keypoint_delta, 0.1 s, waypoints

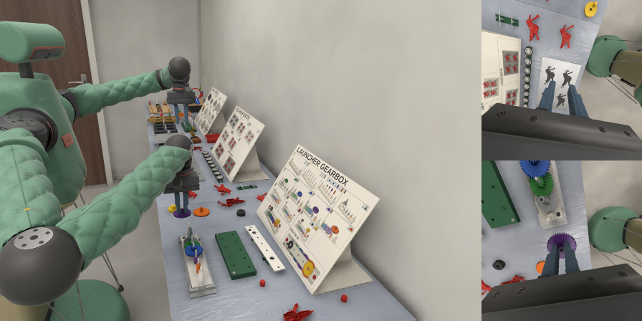R -176 522 873, 0 100 1, -95 0 -30, 12. L -235 322 1245, 0 100 0, -95 0 -30, 25. Base. Camera 613, 1 37 93, 100 -3 0

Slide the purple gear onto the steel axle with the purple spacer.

R527477434488500494511499501 L500500501501500498500500498 B500500500
